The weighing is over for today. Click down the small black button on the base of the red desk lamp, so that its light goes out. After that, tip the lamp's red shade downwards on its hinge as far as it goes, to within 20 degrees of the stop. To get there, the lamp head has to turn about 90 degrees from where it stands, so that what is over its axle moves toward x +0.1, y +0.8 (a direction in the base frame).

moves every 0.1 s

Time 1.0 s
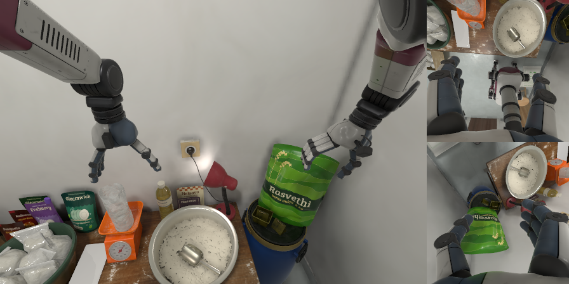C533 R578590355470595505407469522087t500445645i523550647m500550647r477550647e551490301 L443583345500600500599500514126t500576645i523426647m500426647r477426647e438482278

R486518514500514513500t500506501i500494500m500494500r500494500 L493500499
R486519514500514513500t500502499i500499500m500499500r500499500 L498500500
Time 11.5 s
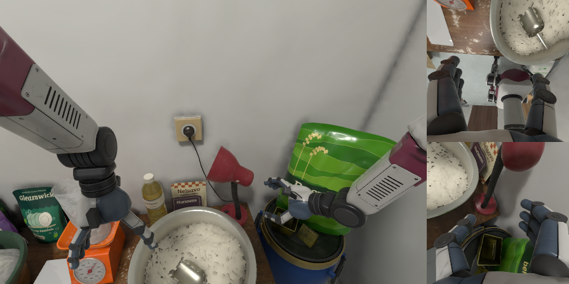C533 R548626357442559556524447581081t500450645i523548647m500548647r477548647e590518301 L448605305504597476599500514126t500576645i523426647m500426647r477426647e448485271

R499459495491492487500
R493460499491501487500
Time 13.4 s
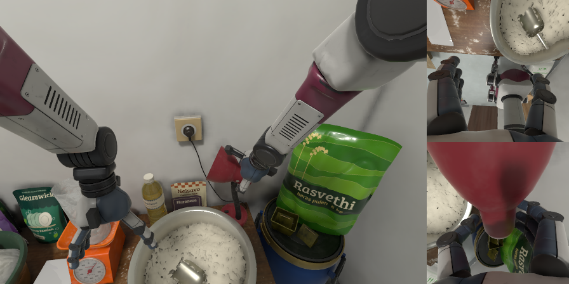C533 R525610367485586549539460583066t500457645i523541647m500541647r477541647e546495294 L448605305504597476599500514126t500576645i523426647m500426647r477426647e448485271

Rt500512500i500488500m500488500r500488500
Rt500503500i500498500m500498500r500498500
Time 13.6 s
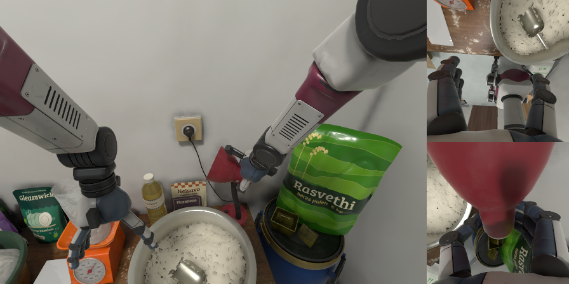C533 R525610367485586549539460583053t500463645i523534647m500534647r477534647e546495294 L448605305504597476599500514126t500576645i523426647m500426647r477426647e448485271

Rt500508499i500497499m500497499r500497499
Rt500516497i500494499m500494499r500494499
Rt500520495i500489498m500490498r500490498
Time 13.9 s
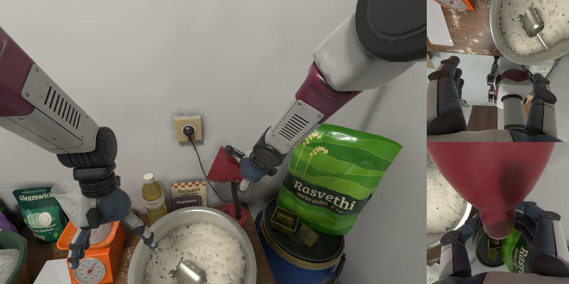C533 R525611367485586549539460583052t500466644i523535646m500535646r477535646e546496294 L448605305504597476599500514126t500576645i523426647m500426647r477426647e448485270

R499499500500498498500m500489498r500489498
R498498501500495494500t500520495i500485498m500485498r500486498
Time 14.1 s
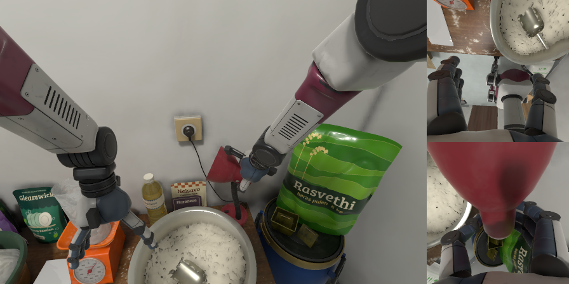C533 R525610367486586549537459583051t500466644i523535646m500535646r477534646e546496294 L448605305504597476599500514126t500576645i523426647m500426647r477426647e448485270

R496497502500492490500
R495496502500490487500m500486498
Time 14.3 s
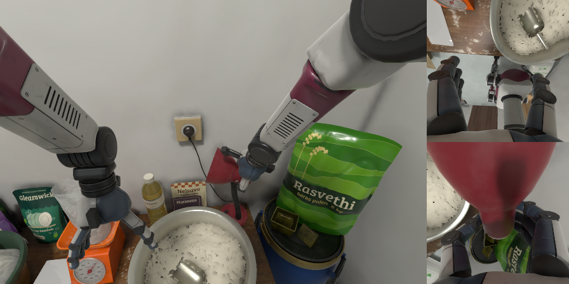C533 R525610367489587548531457585050t500466644i523534647m500534647r477534646e544496293 L448605305504597476599500514126t500576645i523426647m500426647r477426647e448485270

R495497503500488486500t500521495i500487498
R494497502500487485500
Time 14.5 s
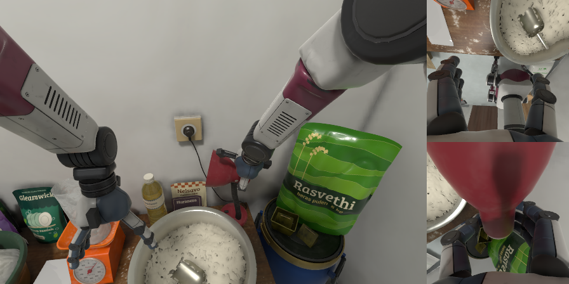C533 R524609368495588547516454587050t500465645i523534647m500534647r477533647e542496293 L448605305504597476599500514126t500576645i523426647m500426647r477426647e448485270

R493497502500487485500
R493498502500487485500
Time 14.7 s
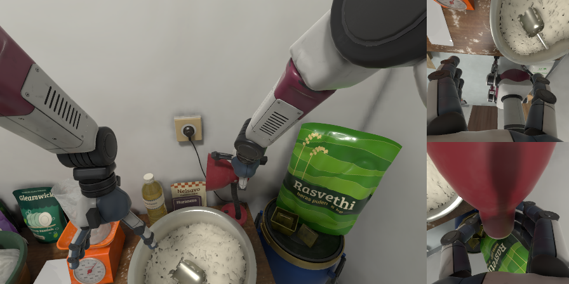C533 R522609368500588547502453588050t500465645i523534647m500534647r477533647e540496293 L448605305504597476599500514126t500576645i523426647m500426647r477426647e448485271

R493498502500487485500
R493498501500487485500e489503498
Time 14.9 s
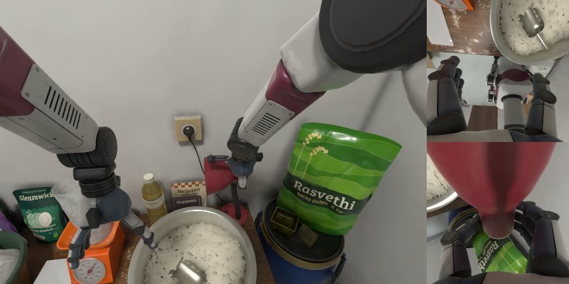C533 R521608369505588547489454588050t500465645i523534647m500534647r477533647e537497292 L448605305504597476599500514126t500576645i523426647m500426647r477426647e448485270

R493499500500488485500e488504498
R493499500500488484500
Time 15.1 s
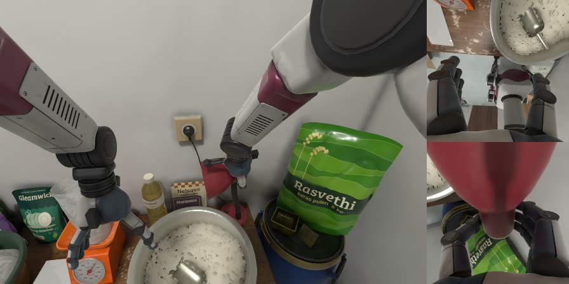C533 R520608368509588547479455587050t500465645i523534647m500534647r477533647e535498292 L448604305504597476599500514126t500576645i523426647m500426647r477426647e448485270

R492500500500487484500
R492500500500487485500e489505498
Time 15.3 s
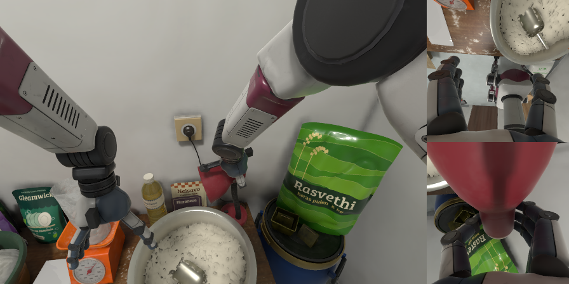C533 R518608369516586549463460584050t500465645i523534647m500534647r477533647e532499291 L448604305504597476599500514126t500576645i523426647m500426647r477426647e448485270

R493501499500488485500e497506502
R494501499500488485500e502507505
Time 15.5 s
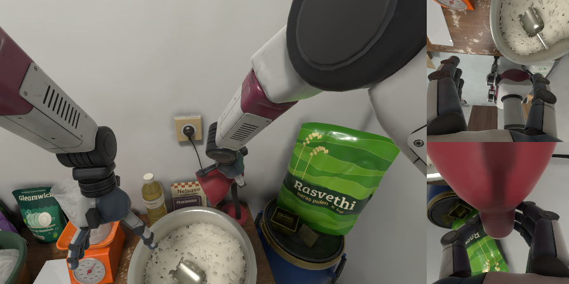C533 R517608369521584550451464580050t500465645i523534647m500534647r477533647e531500292 L448604305504597476599500514126t500576645i523426647m500426647r477426647e448485270

R493501499499487485500e501509506
R493502498499487485500e502509506
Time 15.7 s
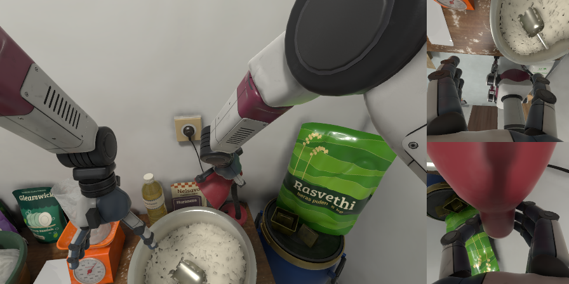C533 R516608369524582552443469576050t500465645i523534647m500533647r477533647e531502293 L448604305504597476599500514126t500576645i523426647m500426647r477426647e448485270

R493502498500488485500e501510506
R494503498500488485500e503511507
